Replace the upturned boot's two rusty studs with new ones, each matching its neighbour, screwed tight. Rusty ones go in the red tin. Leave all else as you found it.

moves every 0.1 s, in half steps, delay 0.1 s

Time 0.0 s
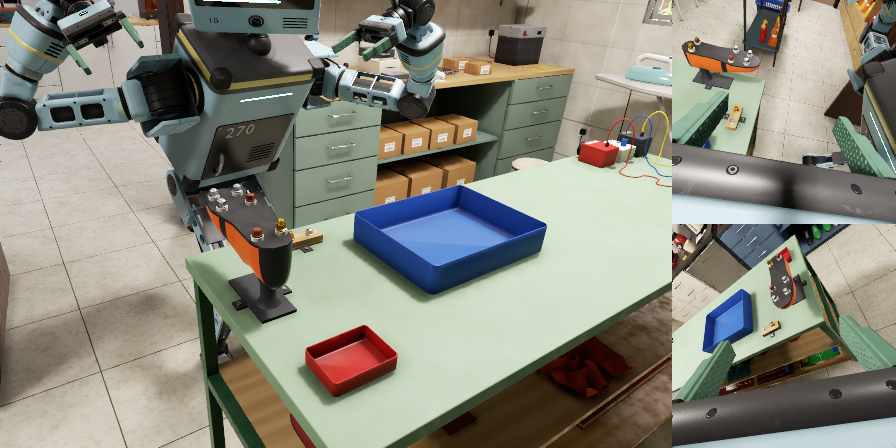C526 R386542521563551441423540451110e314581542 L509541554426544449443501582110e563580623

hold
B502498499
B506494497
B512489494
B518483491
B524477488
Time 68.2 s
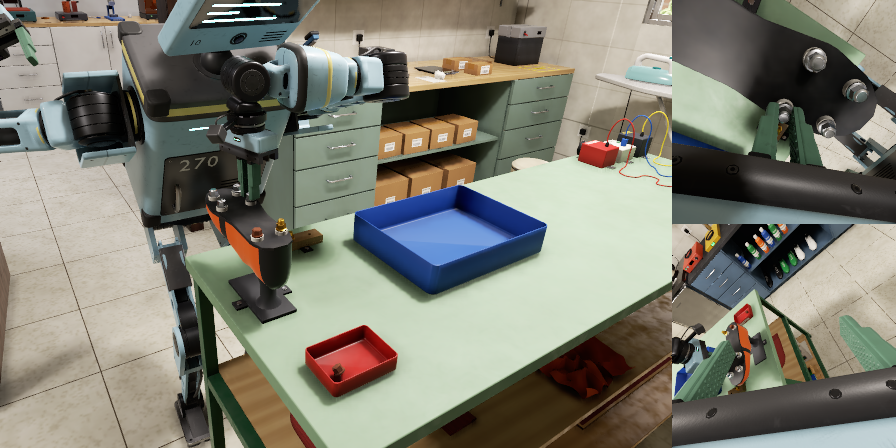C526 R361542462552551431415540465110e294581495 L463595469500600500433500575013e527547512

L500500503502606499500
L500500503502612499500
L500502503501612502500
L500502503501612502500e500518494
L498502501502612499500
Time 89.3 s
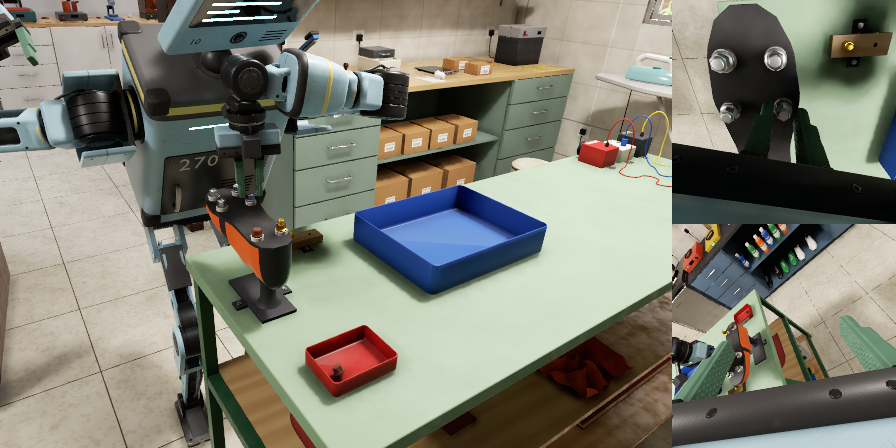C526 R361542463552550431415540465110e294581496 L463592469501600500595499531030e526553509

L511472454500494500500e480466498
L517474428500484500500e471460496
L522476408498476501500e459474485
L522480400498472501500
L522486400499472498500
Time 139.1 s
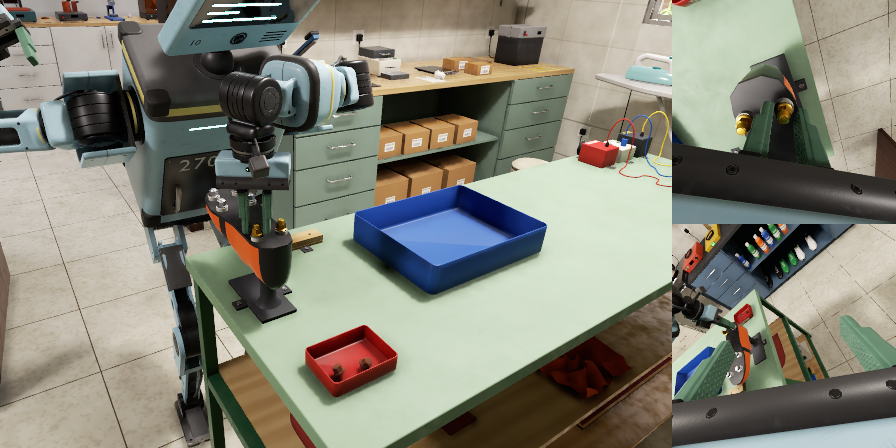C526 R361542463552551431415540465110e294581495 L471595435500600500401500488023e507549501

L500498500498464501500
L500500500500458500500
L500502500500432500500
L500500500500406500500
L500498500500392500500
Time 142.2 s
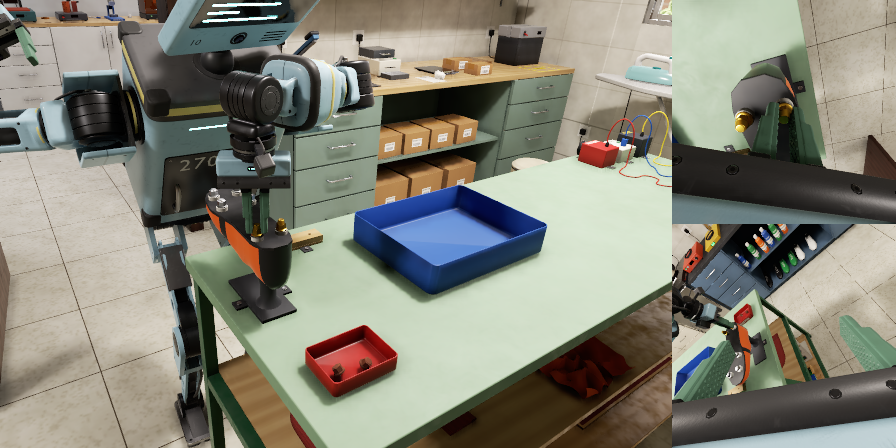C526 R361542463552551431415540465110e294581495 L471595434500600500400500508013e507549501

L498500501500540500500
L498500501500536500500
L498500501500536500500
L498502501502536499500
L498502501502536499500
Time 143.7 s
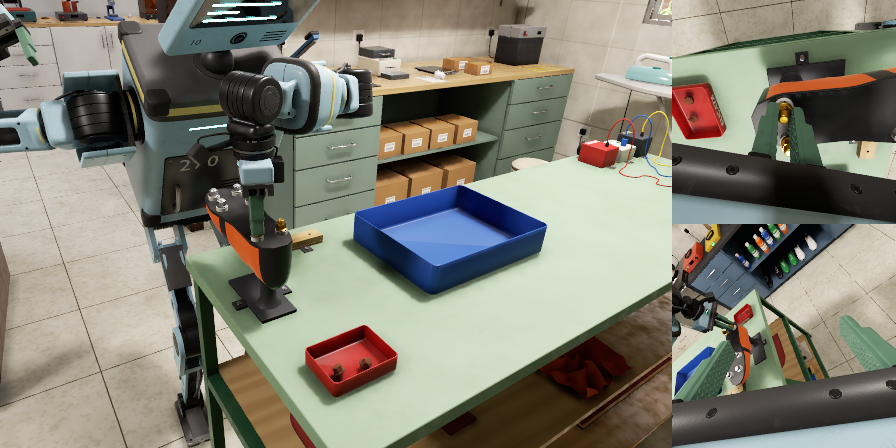C526 R361542463552551431415540465110e294581495 L471595434500600500486500599013e508553501

L498502501500536500500
L498502501502536499500
L498502501502542499500
L498502501500568500500
L498502501501596502500
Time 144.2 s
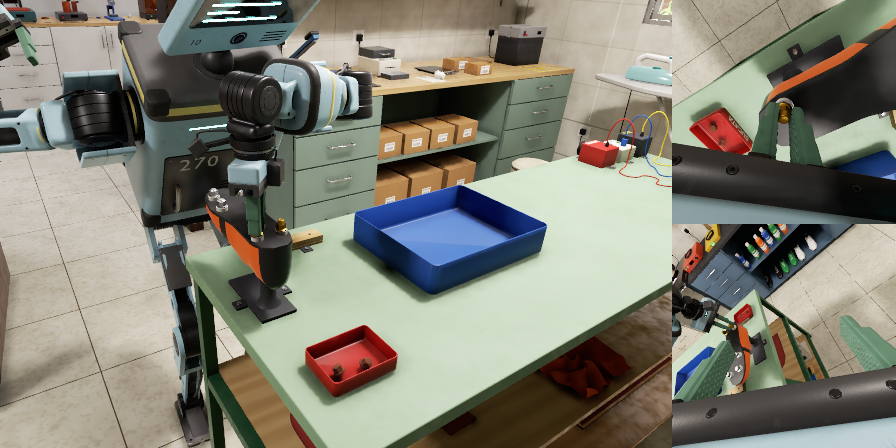C526 R361542463552551431415540465110e294581495 L471595434500600500525500597013e508553500

L498502501502608499500e499502498
L498502501502612499500
L498502501502612499500
L498502501502610499500
L498502501502598499500
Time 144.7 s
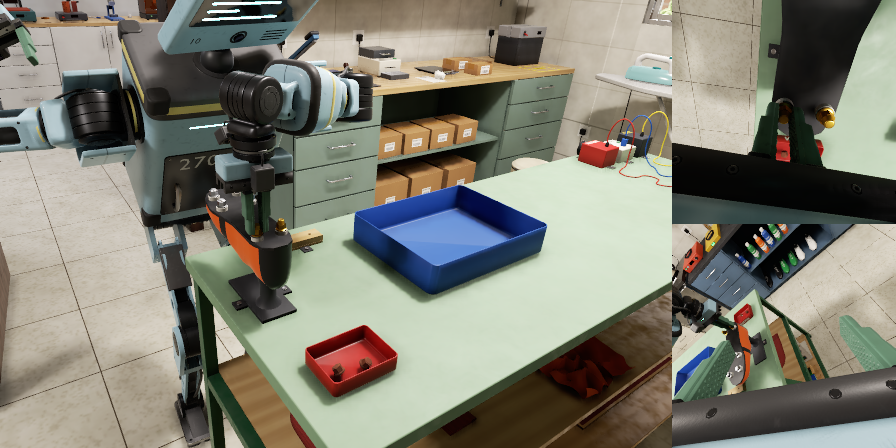C526 R361542463552550431415540465110e294581496 L471595434500600499595500530013e508554500

L498502501502584499510
L498502501501550502500
L498502501500518500500
hold
L500500500500494500500
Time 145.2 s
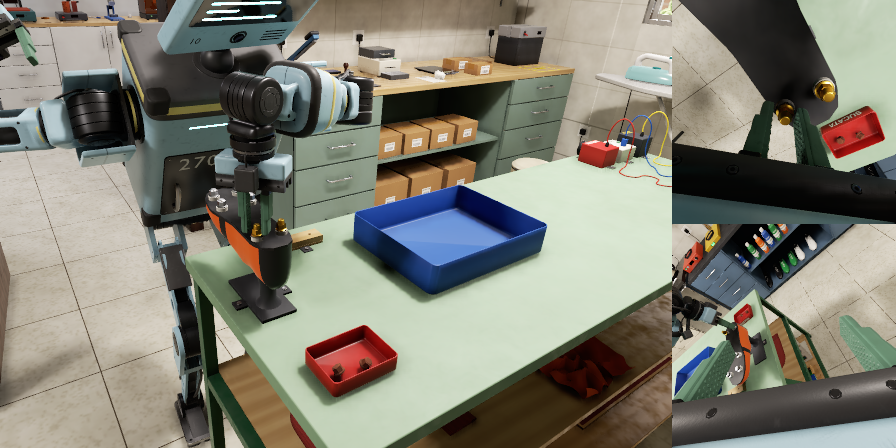C526 R361542463552550431415540465110e294581496 L471596435500600500598500480023e508555500

L500498500500464500500
L500500500500432500500
L500500500500408500500
L500500500500394500500
L500500500498390501500
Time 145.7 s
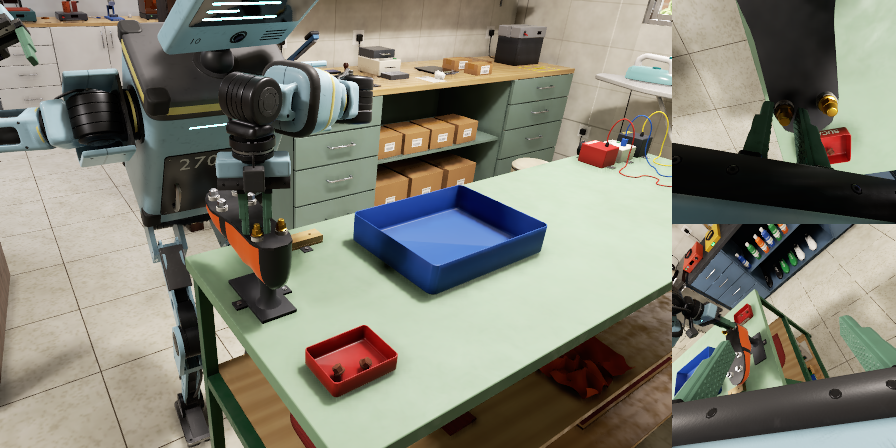C526 R361542463552550431415540465110e294581496 L471595435500600500594500534023e508554500

L500500500498388501500e501486504
L502500499501388502500
L502498499501388502500
L500498500498388501500
L500500500497388500500
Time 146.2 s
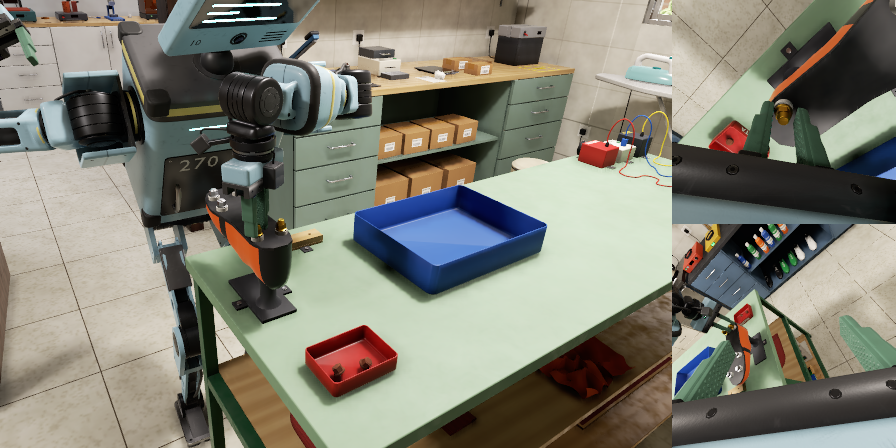C526 R361542463552550431415540465110e294581495 L471595434500600500518500598023e508552501

L500502500500388500500
L500500500501394502500
L500500500500418500500
L500500500500446500500
L500500500500460500500
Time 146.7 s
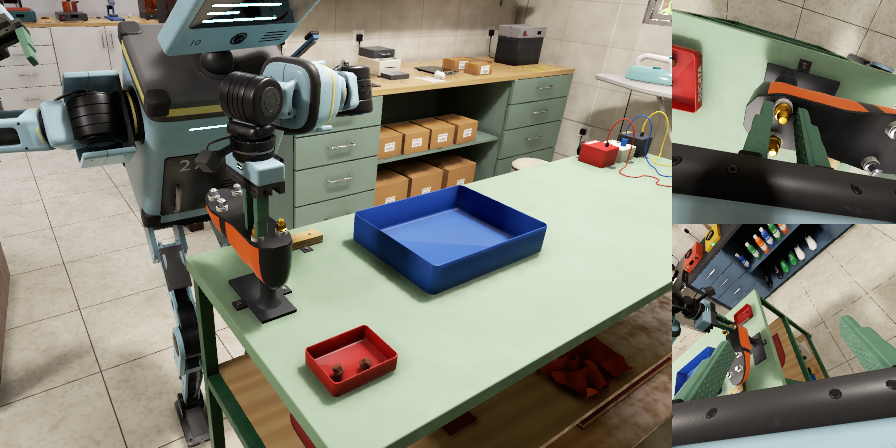C526 R361542463552551431415540465110e294581495 L471595435500600500434500575023e507551501

L500500500500464500500
L500500500498464501500
L500500500498464501500
L500500500500464500500
L500500500500464500500
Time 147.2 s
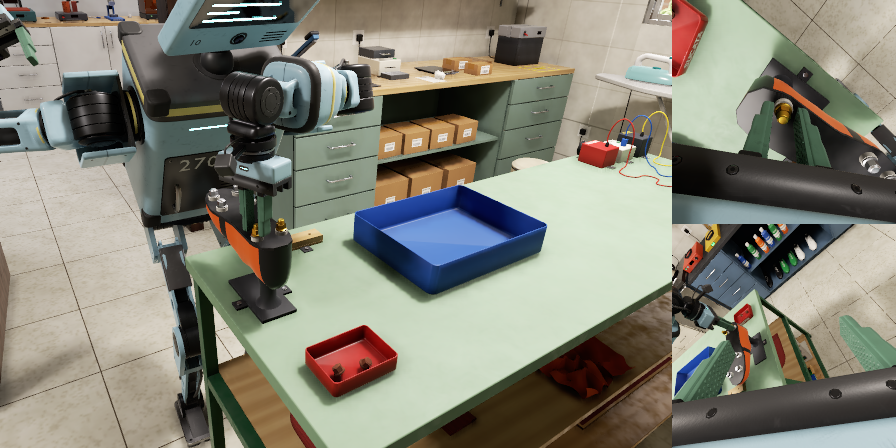C526 R361542463552550431415540465110e294581495 L471595435499600500412500548023e508550501

L500500500500464500500
L501500502500464500500
L500500500500464500500
L500500500500464500500
L500500500500462500500
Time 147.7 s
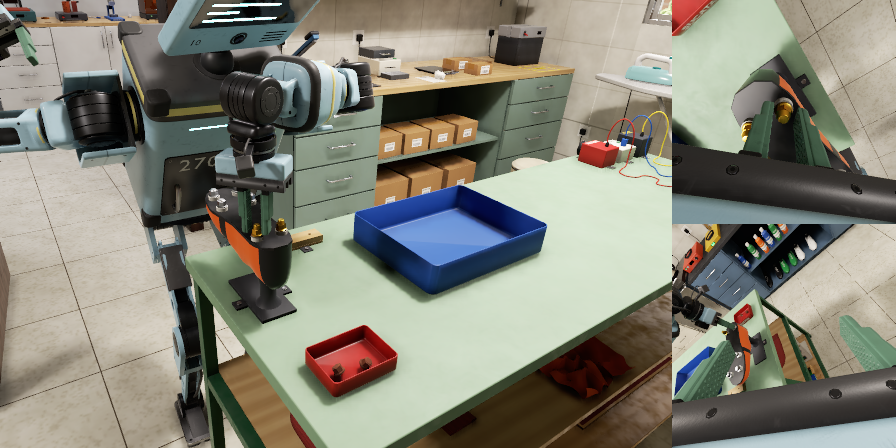C526 R361542463552550431415540465110e294581495 L471595435500600500401500516023e508549501

L500500500500462500500
L500500500500464500500
L500500500500464500500
L500500500500464500500
L500500500500458500500
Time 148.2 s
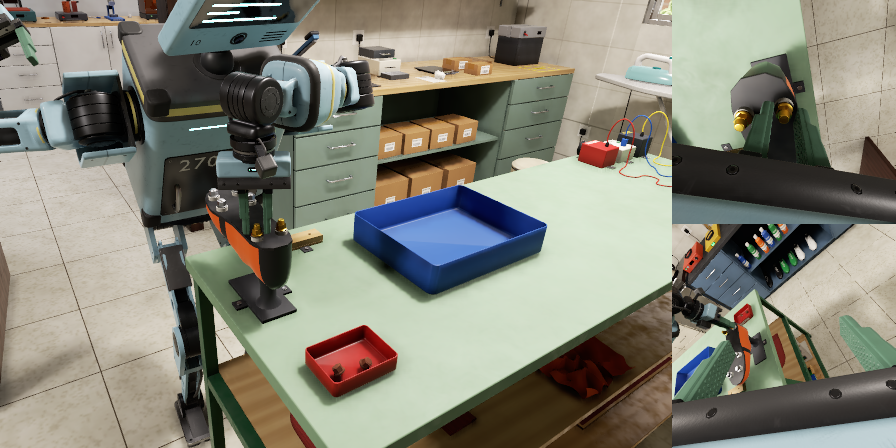C526 R361542463552550431415540465110e294581495 L471595435500600500403500477023e507549502

L500500500500432500500
L500500500500404500500
L500500500498392501500
L500500500498388501500
L502500499500388500500e493484504
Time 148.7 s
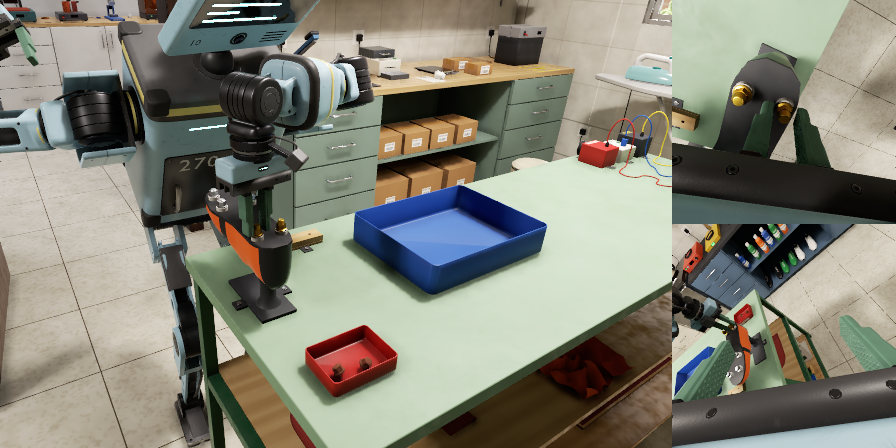C526 R361542463552550431415540465110e294581495 L471595435500600500444500417023e507547502

L500498500500390500500
L500498500500400500500
L500500500498414501500
L500500500498450501500
hold
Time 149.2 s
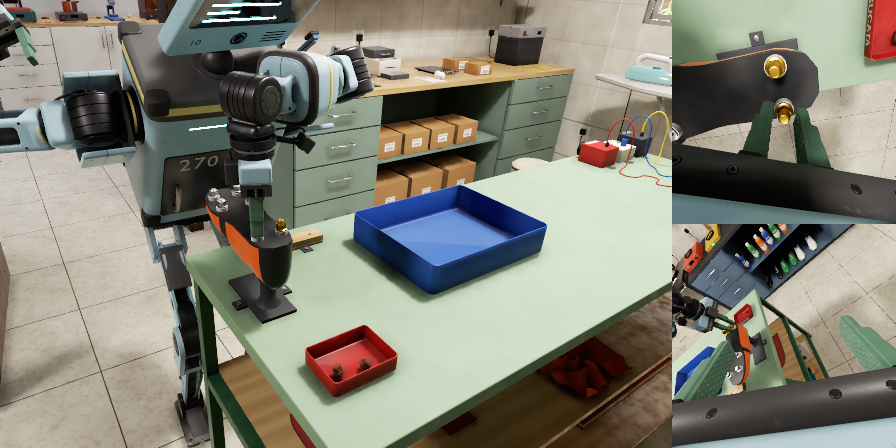C526 R361542463552551431415540465110e294581495 L471595435500600499531499405023e506543503

hold
L500500500500500500477
hold
hold
hold
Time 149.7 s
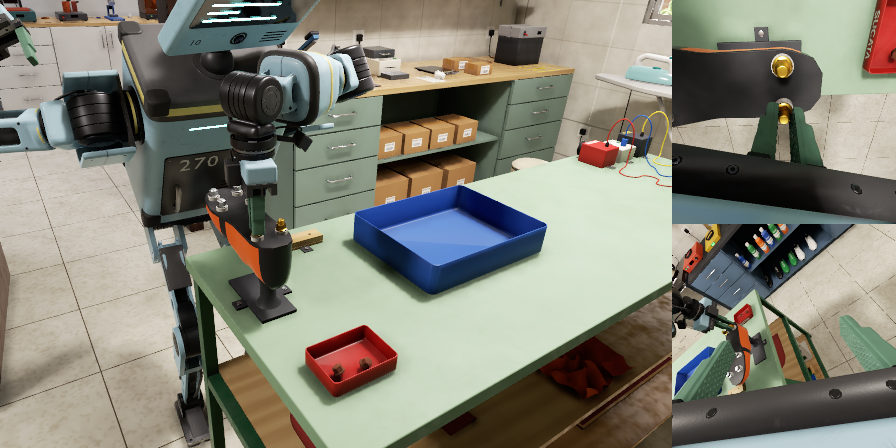C526 R361542463552550431415540465110e294581495 L471595434500600499532499405013e506543503

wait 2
L500500500502536499500
L500502500502572499500
L500502500502592499500
L498502501502604499500
L498502501500612500500
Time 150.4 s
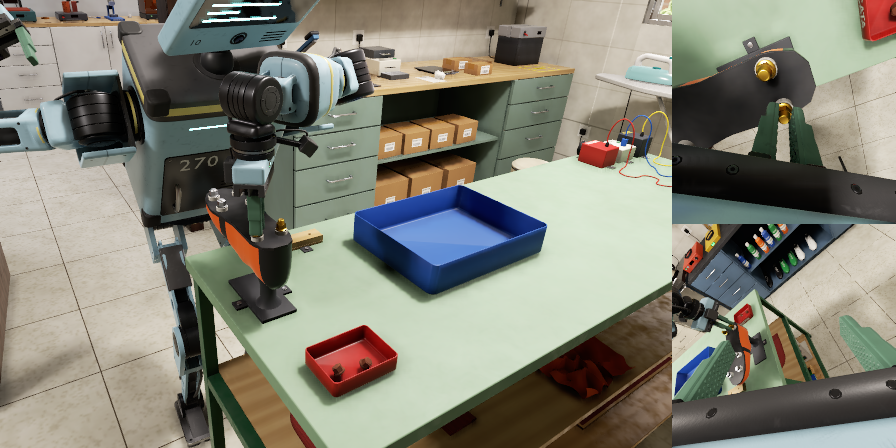C526 R361542463552550431415540465110e294581495 L471595434500600500479500402013e506546502

L498502501500612500500
L498502501502612499500
L498502501502606499500
L498502501502580499500
L498502501501554502500
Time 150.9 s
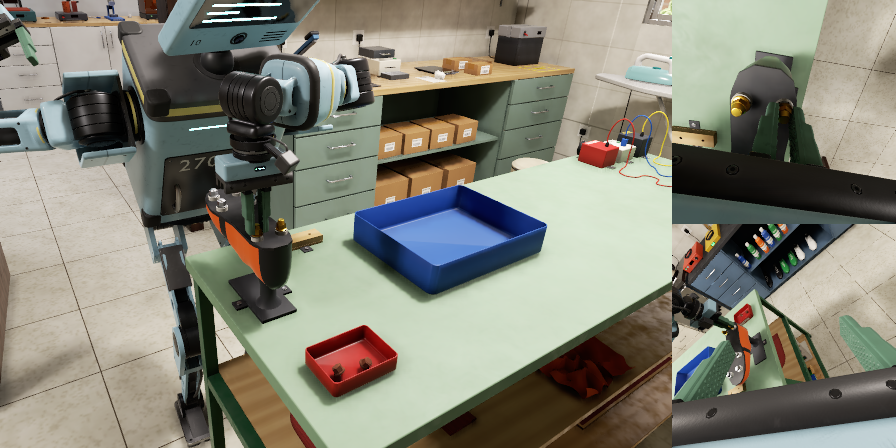C526 R361542463552551431415540465110e294581495 L471595434500600499406500465013e507549502

L498502501501540502500
L498502501500538500500
L498502501502538499500
L498502501502536499500
L498502501500536500500
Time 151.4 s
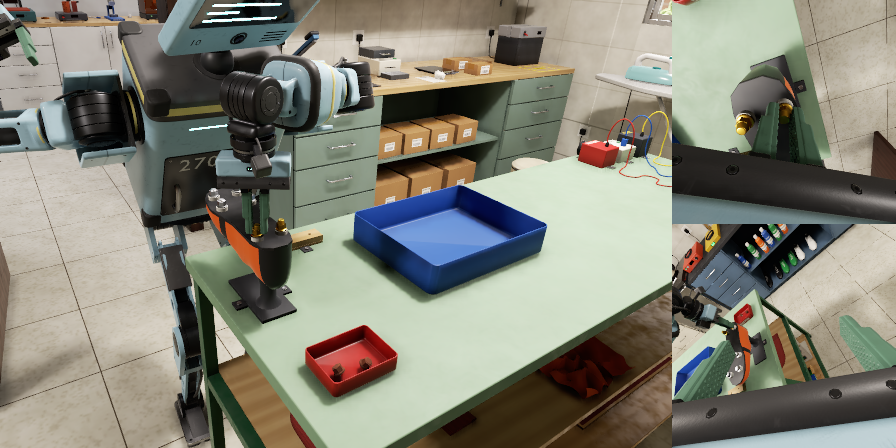C526 R361542463552551431415540465110e294581495 L471595434500600500400500506013e507550501

L498502501500536500500
L498502501500536500500
L498502501500536500500
L498502501502538499500
L498502501502538499500
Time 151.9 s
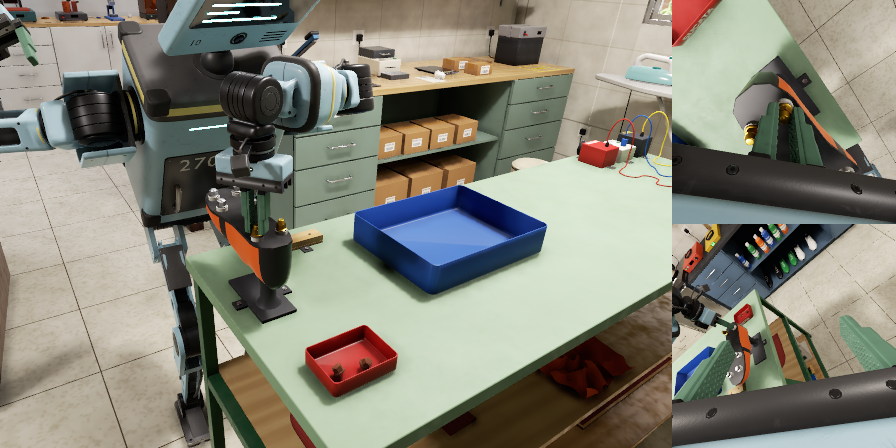C526 R361542463552551431415540465110e294581495 L471595434500600500408500540013e508551501

L498502501500536500500
L498502501501536502500
L498502501500538500500
L498502501500536500500
L498502501500536500500
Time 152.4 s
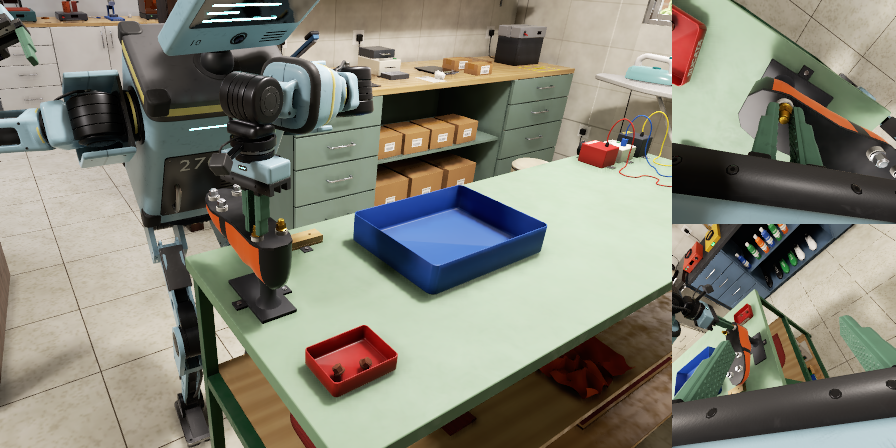C526 R361542463552551431415540465110e294581495 L471595434500600499425501567013e508551501

L498502501502536499500
L498502501503536500500
L498502501501538502500
L498502501500538500500
L498502501500536500500
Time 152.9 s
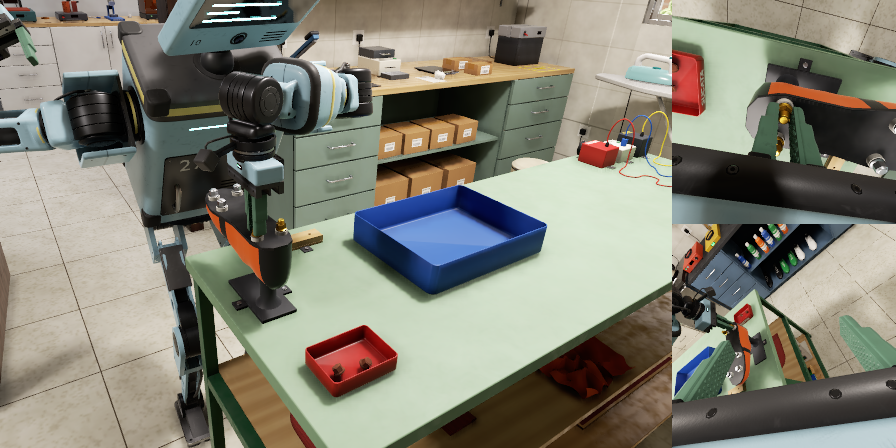C526 R361542463552551431415540465110e294581495 L471595434500600500456500590013e508552501

L498502501500536500500
L498502501500542500500e500496500
L498502501500568500500
L498502501502596499500
L498502501502610499500
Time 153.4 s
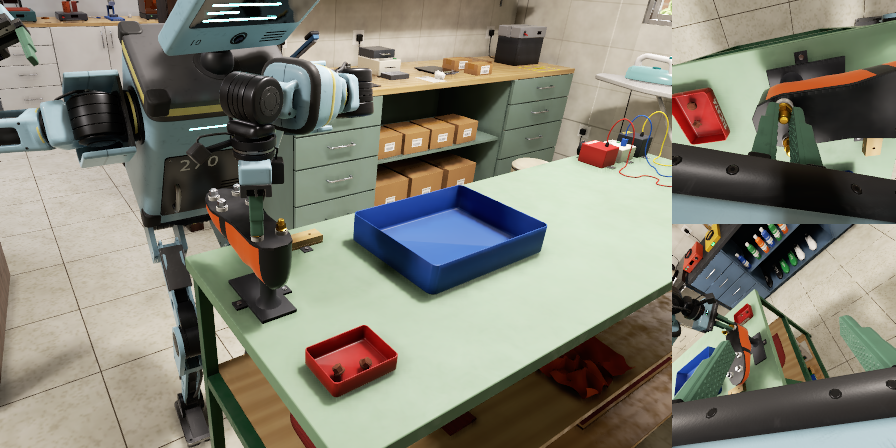C526 R361542463552551431415540465110e294581495 L471595434500600500512500599013e508552501

L498502501502610499500
L498502501502612499500
L498502501502612499500
L498502501503614500500
L498502501503612500500
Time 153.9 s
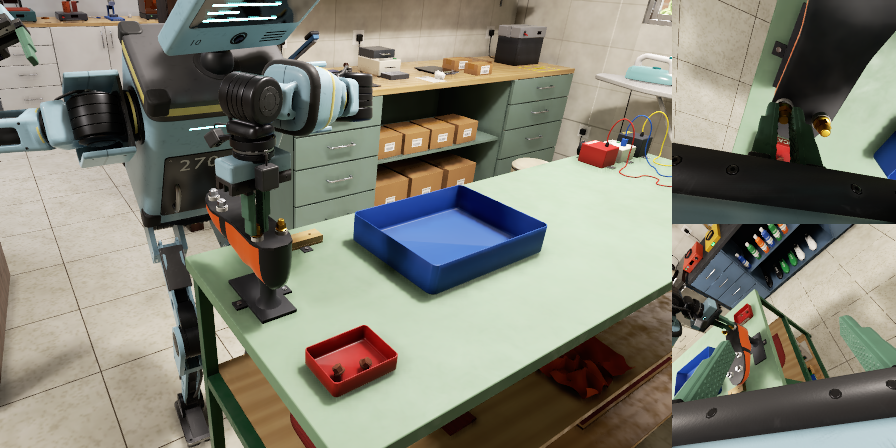C526 R361542463552550431415540465110e294581495 L471595434500600500587500550013e508554500

L498502501500598500500
L498502501500582500510
L498502501500550500500
hold
L500500500500502500500
